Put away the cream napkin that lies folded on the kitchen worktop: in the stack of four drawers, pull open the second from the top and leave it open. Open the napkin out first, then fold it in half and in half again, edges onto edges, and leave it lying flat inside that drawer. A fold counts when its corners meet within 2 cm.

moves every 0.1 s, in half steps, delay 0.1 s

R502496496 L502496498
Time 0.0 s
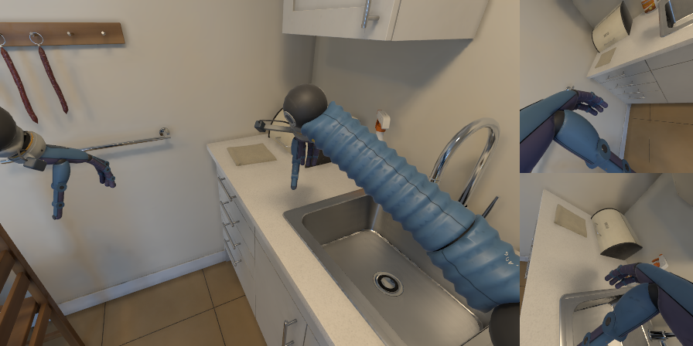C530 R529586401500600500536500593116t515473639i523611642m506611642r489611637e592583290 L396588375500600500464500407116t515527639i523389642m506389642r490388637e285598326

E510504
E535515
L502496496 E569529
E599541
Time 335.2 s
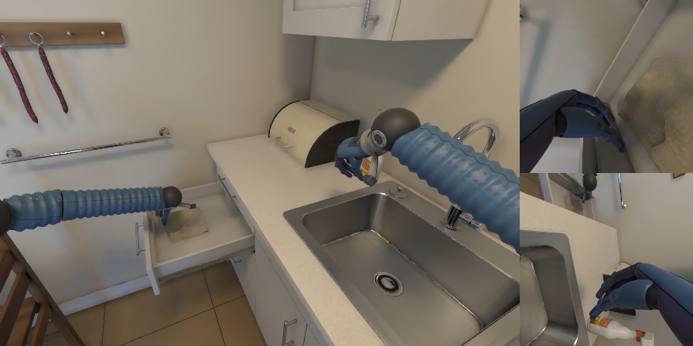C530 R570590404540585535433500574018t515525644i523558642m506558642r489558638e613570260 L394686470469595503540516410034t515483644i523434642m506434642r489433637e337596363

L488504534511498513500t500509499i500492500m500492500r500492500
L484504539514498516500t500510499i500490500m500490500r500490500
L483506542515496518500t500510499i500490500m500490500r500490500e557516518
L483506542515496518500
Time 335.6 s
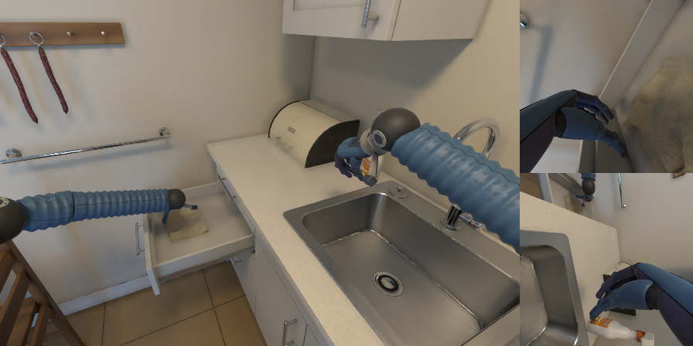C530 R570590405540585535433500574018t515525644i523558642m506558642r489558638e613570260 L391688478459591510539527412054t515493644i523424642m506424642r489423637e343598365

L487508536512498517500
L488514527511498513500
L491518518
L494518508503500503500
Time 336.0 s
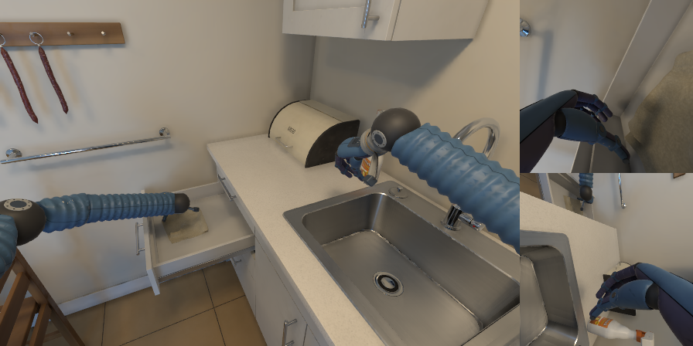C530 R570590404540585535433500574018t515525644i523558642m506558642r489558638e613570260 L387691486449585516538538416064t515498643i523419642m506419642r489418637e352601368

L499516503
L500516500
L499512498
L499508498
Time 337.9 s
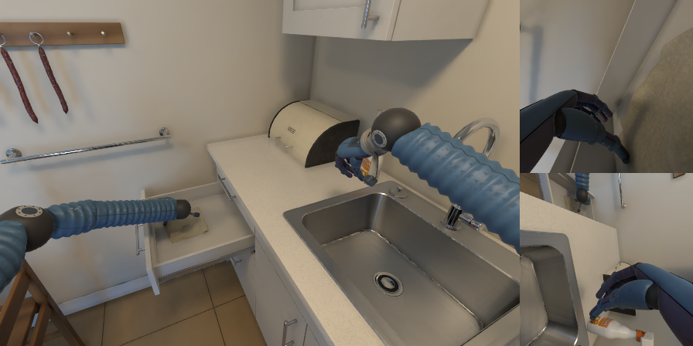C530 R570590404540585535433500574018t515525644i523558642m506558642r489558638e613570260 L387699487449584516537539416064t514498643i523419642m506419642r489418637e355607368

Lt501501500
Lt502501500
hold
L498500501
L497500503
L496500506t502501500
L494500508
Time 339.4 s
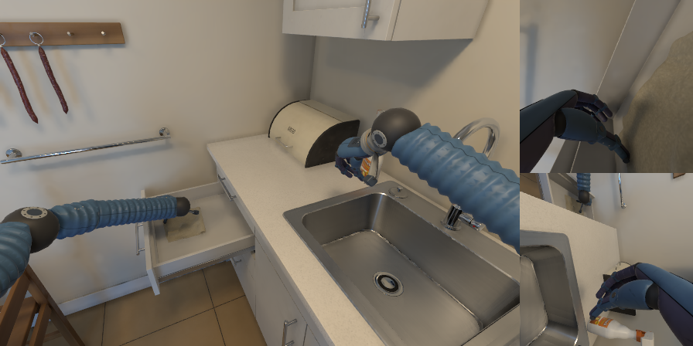C530 R570590404540585535433500574018t515525644i523558642m506558642r489558638e613570260 L385698491449584516537538416064t515498643i523419642m506419642r489418637e357608369

L496498506
L494498508
L494498508t502502500
L496498506
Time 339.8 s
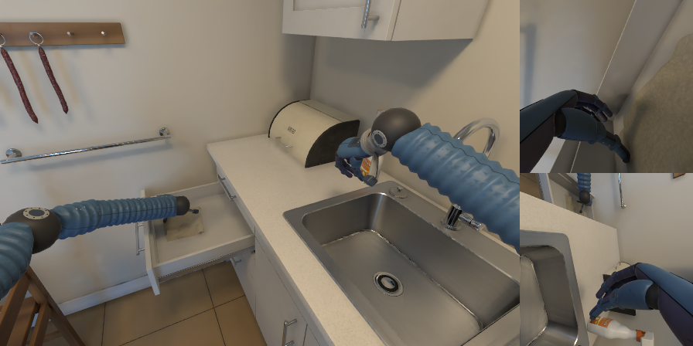C530 R570590404540585535433500574018t515525644i523558642m506558642r489558638e613570260 L384698492449584516537538416064t515498643i523419642m506419642r489418637e358609369

L496500506
L496500506t502500500
hold
L498500501
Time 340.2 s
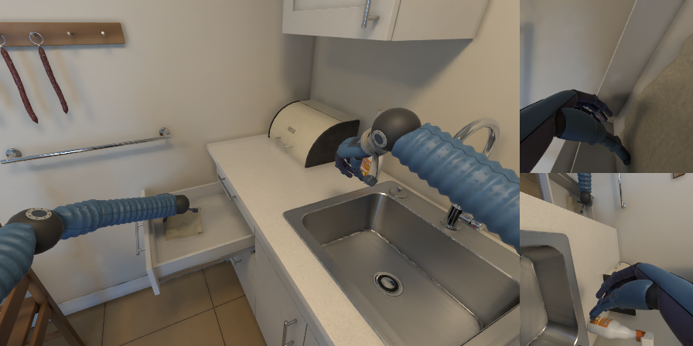C530 R570590404540585535433500574018t515525644i523558642m506558642r489558638e613570260 L383698494449584516537538416066t515500643i523419642m506419642r489418637e359609369

hold
Lt501499500
hold
L501496497
L501486496
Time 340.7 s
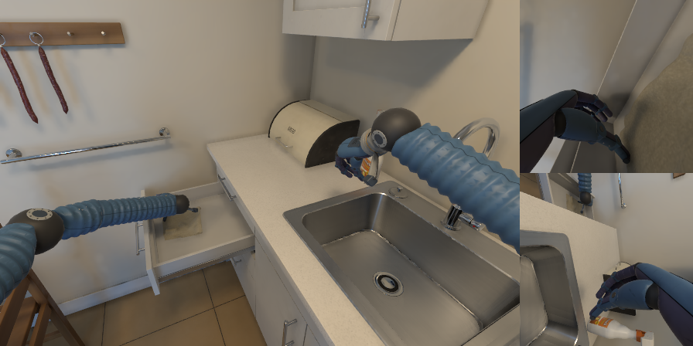C530 R570590404540585535433500574018t515525644i523558642m506558642r489558638e613570260 L383698494449584516537538416064t515498643i523419642m506419642r489418637e359609369

L501472496
L501460496t500501500
L502456495t499498500i500502500m500502500r500502500
L502456493499506496500t499495501i500506500m500505500r500505500
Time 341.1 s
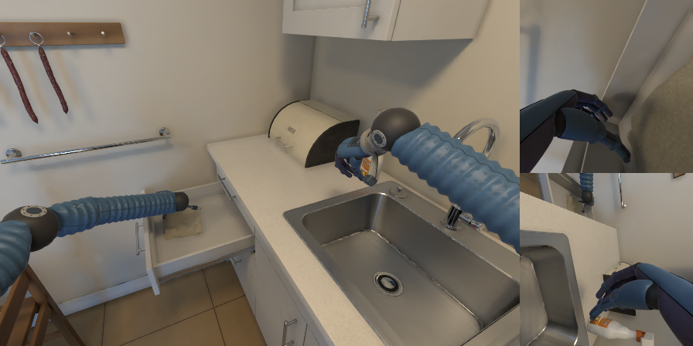C530 R570590404540585535433500574018t515525644i523558642m506558642r489558638e613570260 L384693494449584516537539416064t516498643i523419642m506419642r489418637e357607369

L501460496497512491500t499491501i500509500m500509500r500508500e470478493
L499462498495520485500t499489501i500510500m500510500r500510500e459474491
L501464497491524480500t500489501i500510500m500511500r500511500
L501468496490528478500t500496500i500506500m500505500r500505500
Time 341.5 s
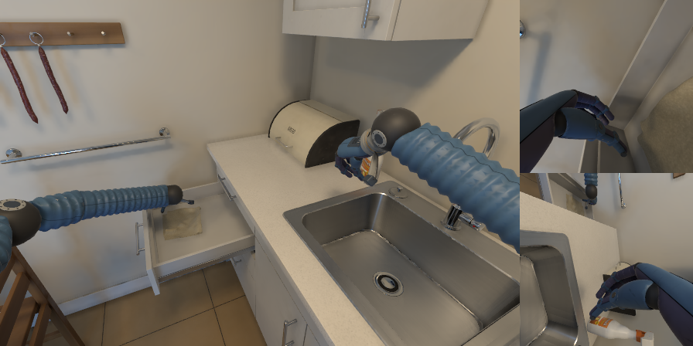C530 R570590404540585535433500574018t515525644i523558642m506558642r489558638e613570260 L384686494457588519531534411043t515488644i523430642m506430642r489428637e349601367

L501470497490528478500t500496500i500504500m500504500r500505500
L499474498490528478500t500497500i500502499
L502476499490530478500t500499500i500502500r500501500
L499480496490530478500t500497500i500505500m500504500r500503500
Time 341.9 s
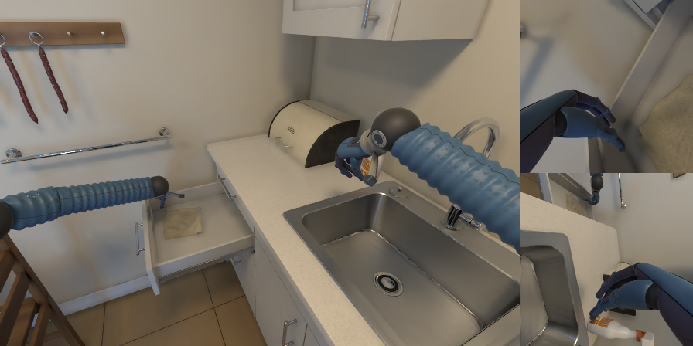C530 R570590404540585535433500574018t515525644i523558642m506558642r489558638e613570260 L385681494475595519516523404032t515482644i523436642m506435642r489435637e336597363

L497480497491530480500t500494500m500505500r500505500e470494485
L494484496492532482500t500495500i500505500m500505500
L494486496492532482500t500495500i500505500m500505500r500505500
L494492496490532482500t500495500i500505500m500505500r500505500
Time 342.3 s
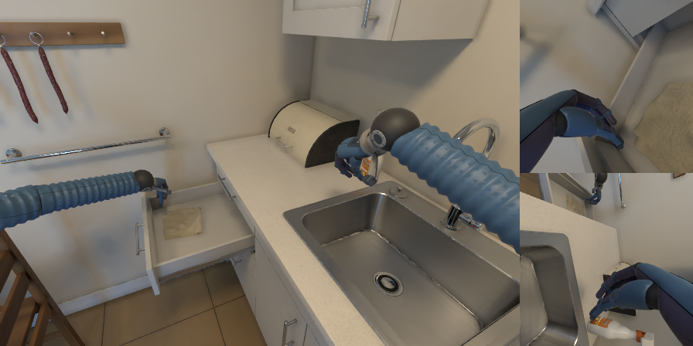C530 R570590404540585535433500574018t515525644i523558642m506558642r489558638e613570260 L386679493493598516496516401022t515477644i523441642m506440642r489439637e328595359

L492492496490532484500t500495500i500503500
L494494496492532484500t500496500i500502499m500501499
L492494494492532484500t500500499i500501500m500501500
L492496494493532486500t500499500i500499500
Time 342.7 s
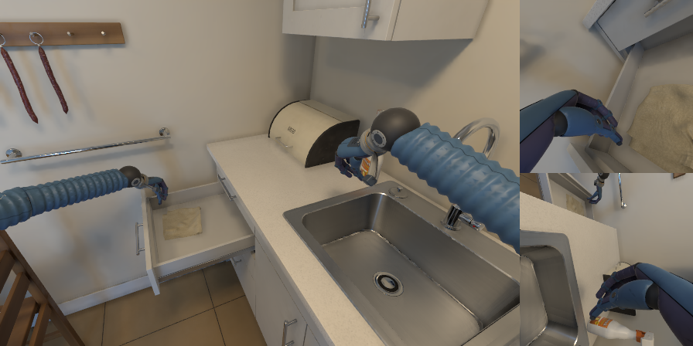C530 R570590404540585535433500574018t515525644i523558642m506558642r489558638e613570260 L385678492507599509475511404012t515472644i523445642m506444642r489444637e323598357

L494494494493532486500i500499500
L496496495493530486500
L496496495494528487500e529536511
L496496495495520491500t500501500
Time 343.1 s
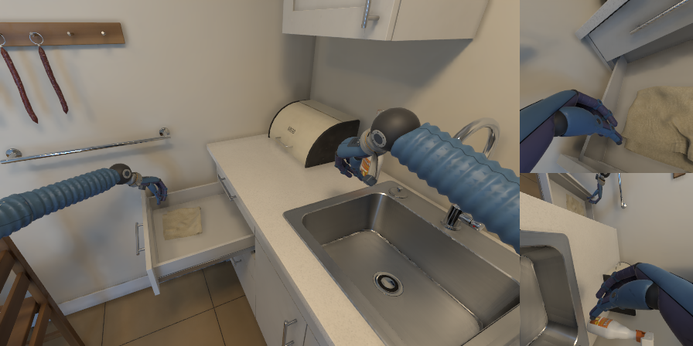C530 R570590404540585535433500574018t515525644i523558642m506558642r489558638e613570260 L384678492519598501455509411012t515471644i523445642m506445642r489444637e324605356

L499494496498512494500
L501494496499506498500
hold
hold
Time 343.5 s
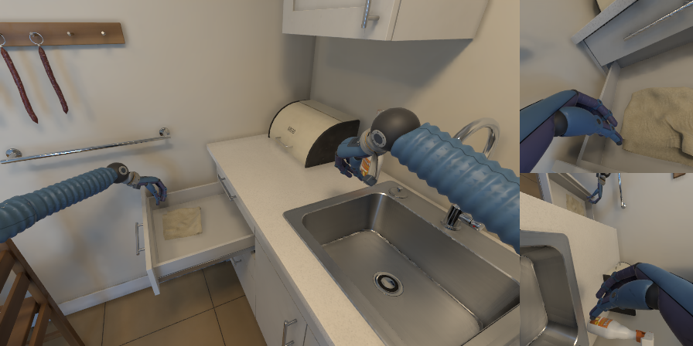C530 R570590404540585535433500574018t515525644i523558642m506558642r489558638e613570260 L384678491522598497448509415012t515472644i523445642m506445642r489444637e326608357

hold
hold
hold
L503494497
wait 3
L511498496499496504500t500504500i500496501m500496500r500496500
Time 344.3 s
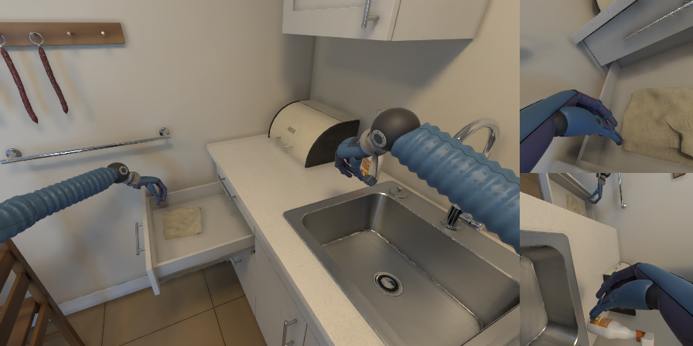C530 R570590404540585535433500574018t515525644i523558642m506558642r489558638e613570260 L384678491522598497448509415012t515472644i523445642m506445642r489444637e326608357

L523502494501492508500t500508500i500493501m500492500r500493500
L539506491501486516500t500511500i500490500m500489500r500490500
L549510488503480520500t500511500i500489500m500489500r500489500
L559514486503478522500t500511500i500489500m500489500r500489500
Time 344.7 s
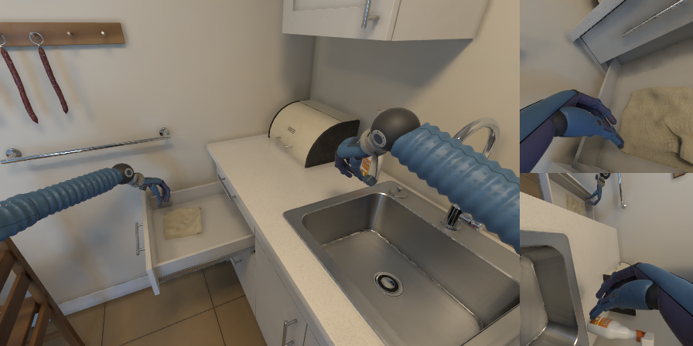C530 R570590404540585535433500574018t515525644i523558642m506558642r489558638e613570260 L388680490516599498453506412027t515479644i523438643m506437642r489437637e326605358

L557518487502478525500t500511499i500489500m500489500r500489500e548466524
L553520488501480523500t500511499i500490500m500489500r500490500e558472529
L547520490502484518500t500511499i500490500m500490500r500490500e554484522
L535526490502488512500t500507499e547502520
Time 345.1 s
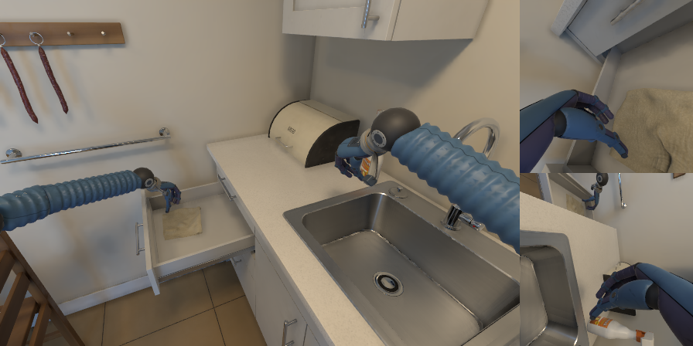C530 R570590405540585535433500574018t515525644i523558642m506558642r489558638e613570260 L399684488500600501466501406055t515493644i523423642m506423642r489423637e333597362

L523528494503492508500
L518530496
L513530495
L508526497
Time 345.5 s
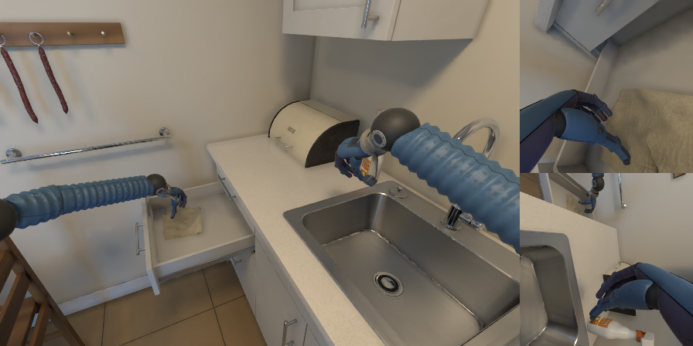C530 R570590404540585535433500574018t515525644i523558642m506558642r489558638e613570260 L404691488493600502472500404068t515500643i523417642m506417642r489416637e339598364

L505520496
L503512497
L503508497
L501508497
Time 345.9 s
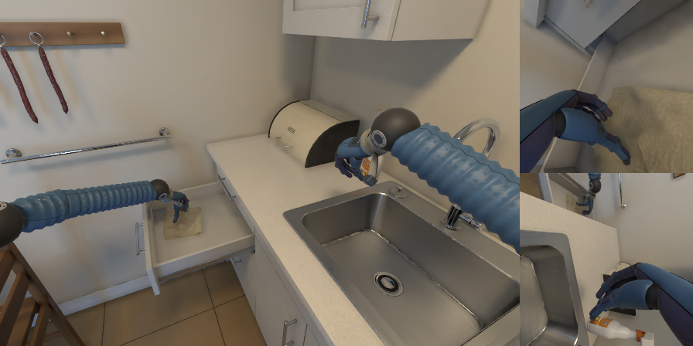C530 R570590404540585535433500574018t515525644i523558642m506558642r489558638e613570260 L405697487493600502472500404068t515500643i523417642m506417642r489416637e341601364

L501508497
L499508498
L499508498
hold
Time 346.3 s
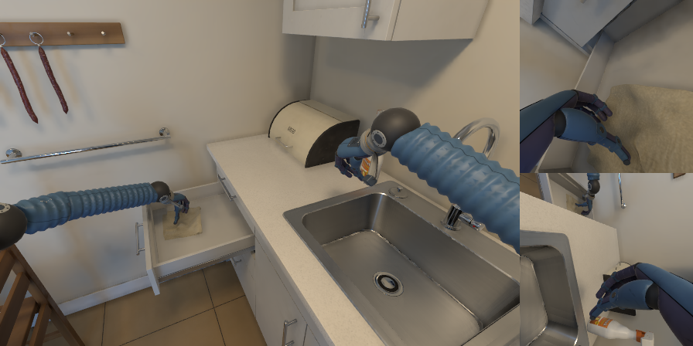C530 R570590404540585535433500574018t515525644i523558642m506558642r489558638e613570260 L406699487493600502472500404068t515500643i523417642m506417642r489416637e342602365

L501496497500500500500
hold
hold
L499496496
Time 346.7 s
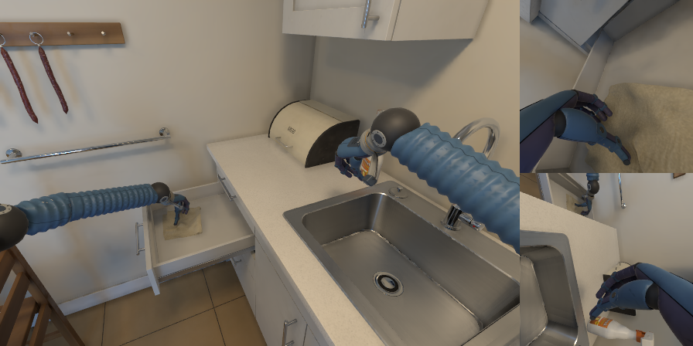C530 R570590404540585535433500574018t515525644i523558642m506558642r489558638e613570260 L405700487493600502472500404068t515500643i523417642m506417642r489416637e342603365

L499498496
L499502498
L501502497
L501502497
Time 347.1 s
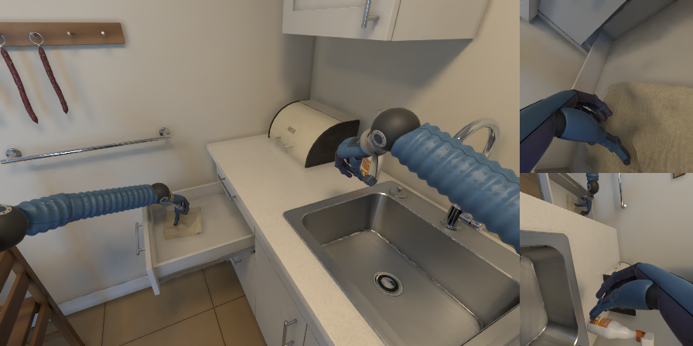C530 R570590404540585535433500574018t515525644i523558642m506558642r489558638e613570260 L405701487493600502472500404068t515500643i523417642m506417642r489416637e342603365

L501502497
L501502497
L501504496
hold
hold
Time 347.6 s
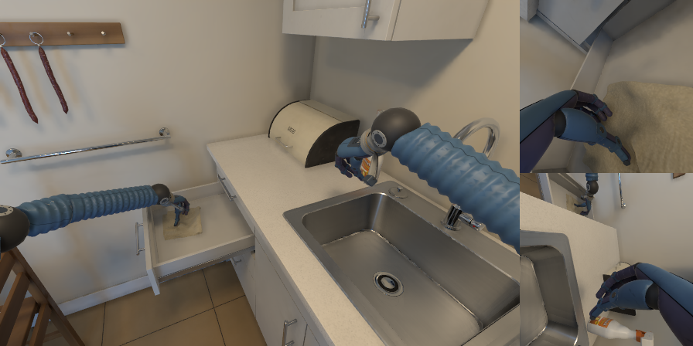C530 R570590404540585535433500574018t515525644i523558642m506558642r489558638e613570260 L405702488494600502472501404069t515501643i523417642m506417642r489416637e342604365

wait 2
Li500499500
L501502496498498501500
L502502493498494501500
L505502490500490500500
L506504487500486500500t501499500
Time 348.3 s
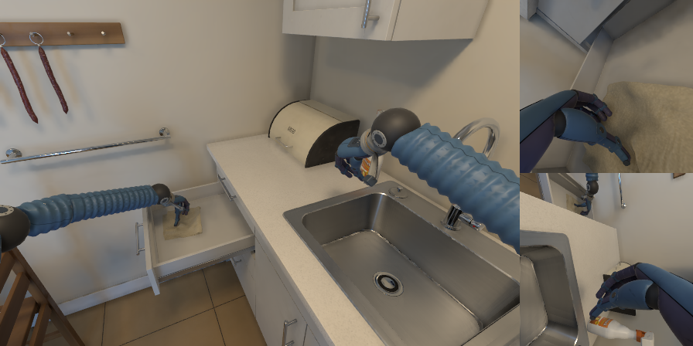C530 R570590404540585535433500574018t515525644i523558642m506558642r489558638e613570260 L406702487494600502474500403069t514501643i523417642m506417642r489416637e343604365

L507502485500482500500
L509502484499480503500
L511502483499478503500t502500500
L511502483500478500500i500501500
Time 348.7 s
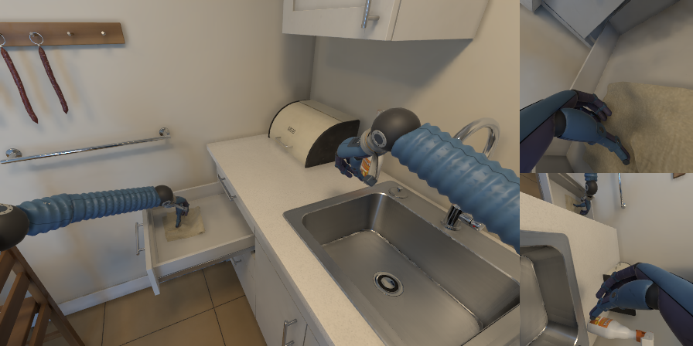C530 R570590404540585535433500574018t515525644i523558642m506558642r489558638e613570260 L407702485493600501486500401068t514499643i523416642m506417642r489416637e343603365

L511502482500478500500t502501500
L509502482500478500500i501502501
L509504484500478500500
L510504486500482500500t501501500
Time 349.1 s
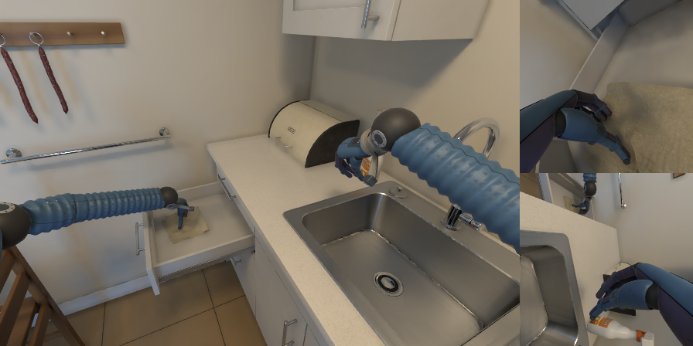C530 R570590404540585535433500574018t515525644i523558642m506558642r489558638e613570260 L409702483493600500502500400069t515500643i523416642m506417642r489416637e344602365

L510504486498484501500i500502500
L506504487498488501500
L503504490498492501500
L502504493i499502500
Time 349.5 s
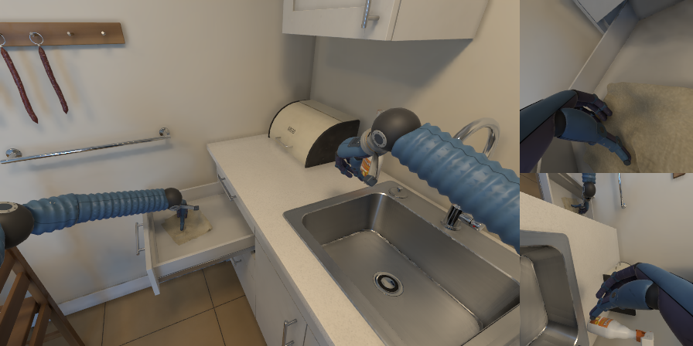C530 R570590404540585535433500574018t515525644i523558642m506558642r489558638e613570260 L410702481493600500513501401069t515501643i524417642m506417642r489416637e345602366

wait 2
Li500502500
Lt500499500
L501496496
L501484496
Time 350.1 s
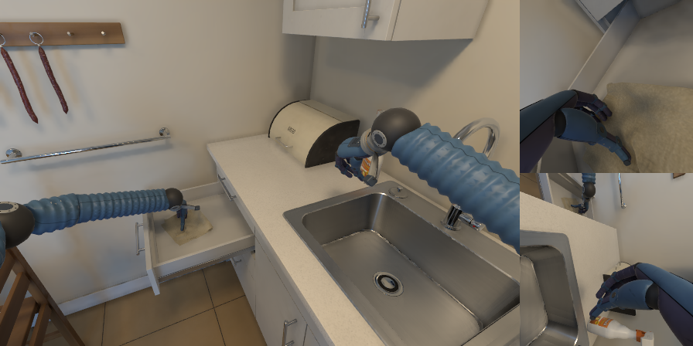C530 R570590404540585535433500574018t515525644i523558642m506558642r489558638e613570260 L410702480493600499515500401069t515501643i523417642m506417642r489416637e346602366

L499470496500498500500
L501460497i500499500
L502458495500502500500
L504460492501506502500i500498500
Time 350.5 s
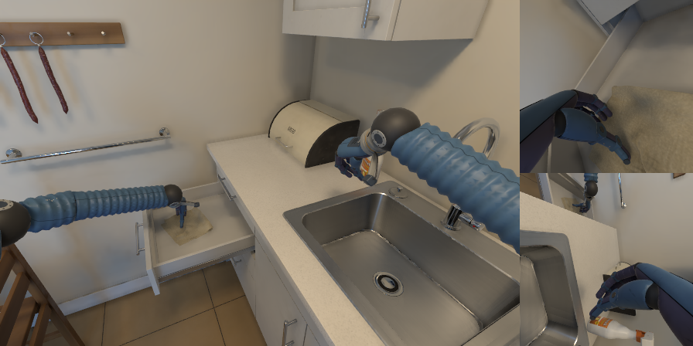C530 R570589404540585535433500574018t515525644i523558642m506558642r489558638e613570260 L411697480493600499515500401067t515500643i523418642m506417642r489416637e344600366

L504468488501514502500t499497501i500504500m500504500r500504500e496486499
L509476482498524501500t499495501i500505500m500507500r500507500e490488497
L509482478498530501500i500505500m500505500r500505500e483494493
L512490475500532500500t500496500i500505500m500505500r500505500e483500493
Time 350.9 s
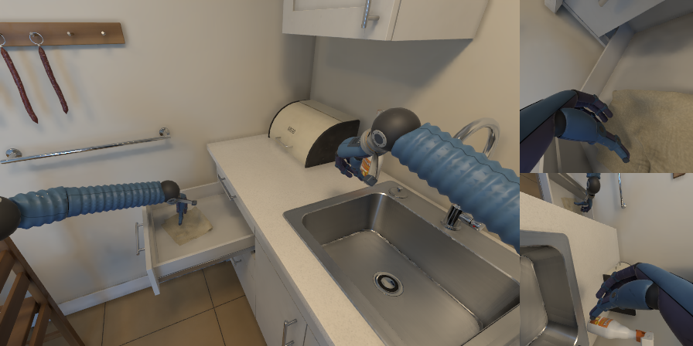C530 R570590404540585535433500574018t515525644i523558642m506558642r489558638e613570260 L412691477492600500502500400060t515496644i523422642m506422642r489421637e340596364

L512496473501534502500t500496500i500505500m500505500r500505500
L512496473501536502500t500496500i500504500
L512498473500536500500m500501500
L510498473498534501500t500493501i500504499m500502499
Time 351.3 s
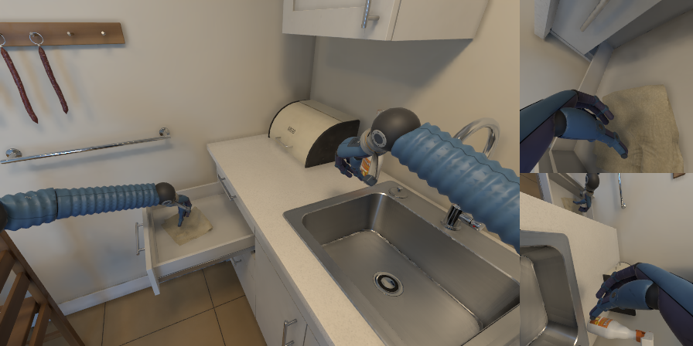C530 R570590404540585535433500574018t515525644i523558642m506558642r489558638e613570260 L414691472491600502477500403049t515491644i523427642m506427642r489426638e335595362

L512498475498534501500t500499500i500501500m500501500
L514496474500534500500i500499500e496502499
L512498473500534500500m500499500e492500496
L512496473501536502500i500499500e495504498
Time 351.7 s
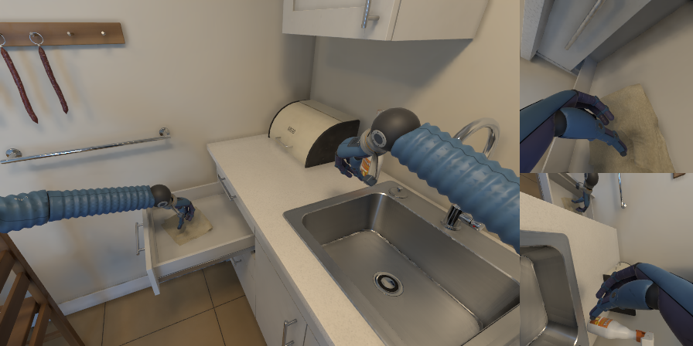C530 R570590404540585535433500574018t515525644i523558642m506558642r489558638e613570260 L417691467491600504453500412046t515489644i523428642m506428642r489427638e330595360

L512496473501536502500e495508498
L512496473498534501500e497510499
L512502473498532501500e500512500
L512502475500528500500
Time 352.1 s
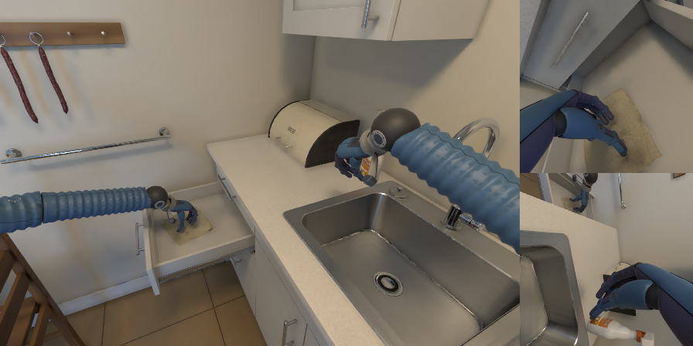C530 R570590404540585535433500574018t515525644i523558642m506558642r489558638e613570260 L419691462491599506432498426047t515489644i523427642m506427642r489427638e327595359

L511508475500520500500
L507516478498510501500
L507516483
hold
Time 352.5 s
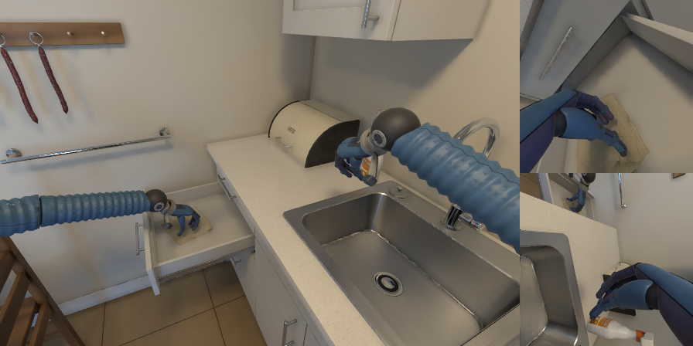C530 R570589404540585535433500574018t515525644i523558642m506558642r489558638e613570260 L421695458492599507424498435047t515489644i523427642m506427642r489427638e326597358

hold
hold
L502498495504498501500t500503500i500498500m500498500r500498500
L506500492508498504500
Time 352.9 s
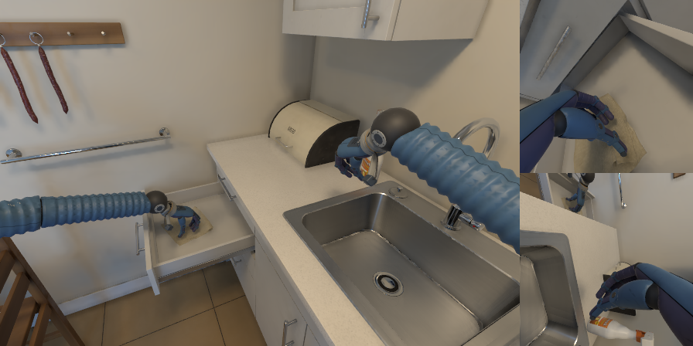C530 R570590404540585535433500574018t515525644i523558642m506558642r489558638e613570260 L421695457492599507424498435047t515489644i523427642m506427642r489427638e326597358

L507504489511494507500t500502500m500499500
L510504486513492508500
L508506487511494507500
L506506492508496506500
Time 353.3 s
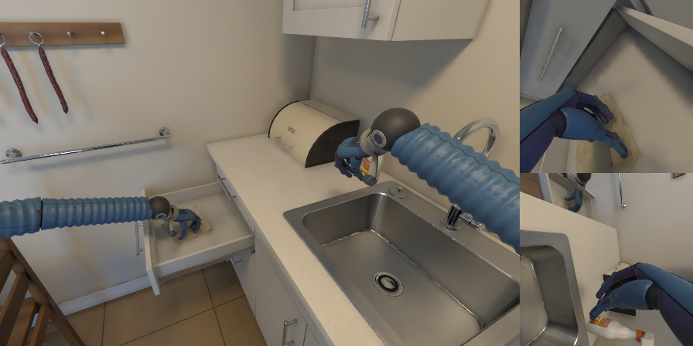C530 R570590404540585535433500574018t515525644i523558642m506558642r489558638e613570260 L422697456487598514427500432051t515492644i523425642m506425642r489425638e326597358

L502508495505498502500
L502508495
L501508497e515504507
L501508497
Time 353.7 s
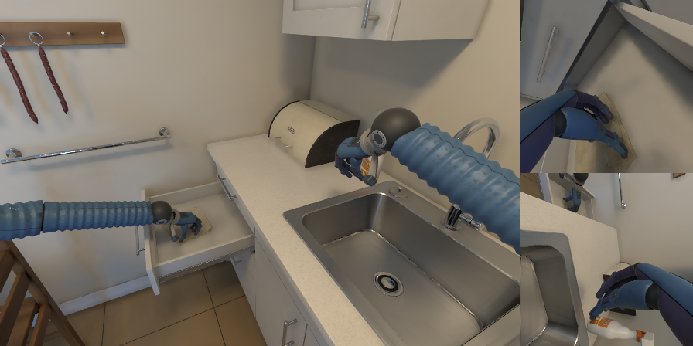C530 R570590404540585535433500574018t515525644i523558642m506558642r489558638e613570260 L423699455485597517428501431051t515492644i523425642m506426642r489425638e326598358

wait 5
L499496498
hold
hold
hold
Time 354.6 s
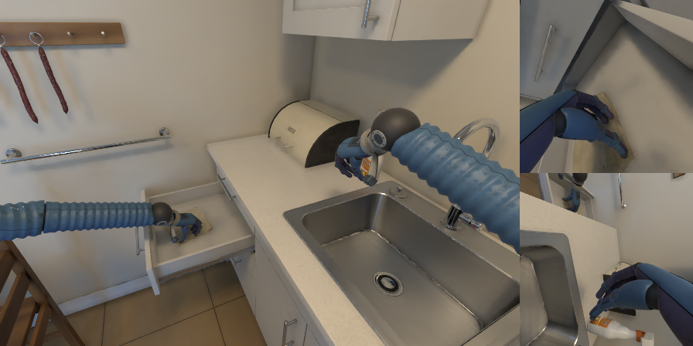C530 R570590404540585535433500574018t515525644i523558642m506558642r489558638e613570260 L423701455485597517428501431051t515492644i523425642m506426642r489425638e327598359

L500496500
L502500499
L502502499
L502504499
L499502498
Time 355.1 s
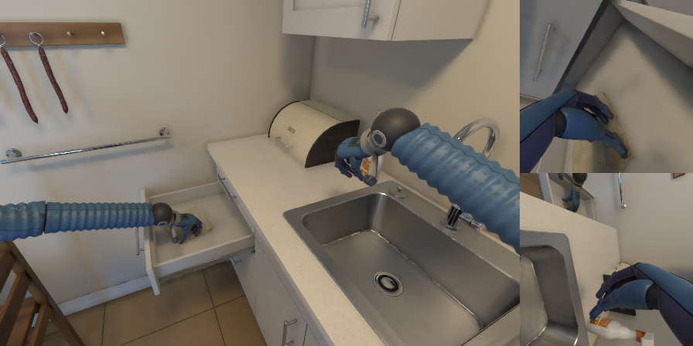C530 R570590404540585535433500574018t515525644i523558642m506558642r489558638e613570260 L423702455485597517428501431051t515492644i523426642m506426642r489425638e327598359

L501504497
hold
hold
Lt501499500
Li501499501
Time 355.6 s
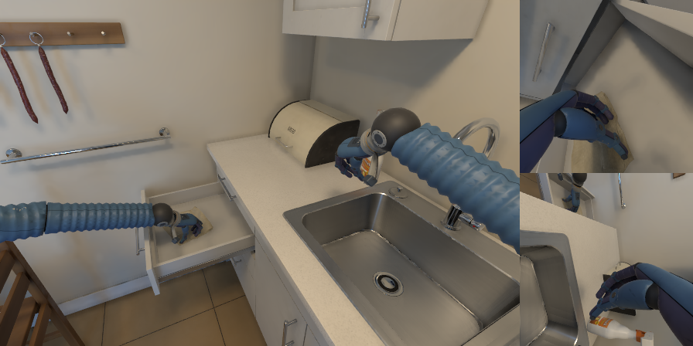C530 R570590404540585535433500574018t515525644i523558642m506558642r489558638e613570260 L423702456485597517428501431052t514493644i523427641m506426642r489425638e327599359

Lt501498500i501498501
L499504496
L499504496t501499500i501498501
hold
Li501498501
L499504496499500503500t501500500
Li500497501
L501502497499500503500t500499500i500499500r500503500
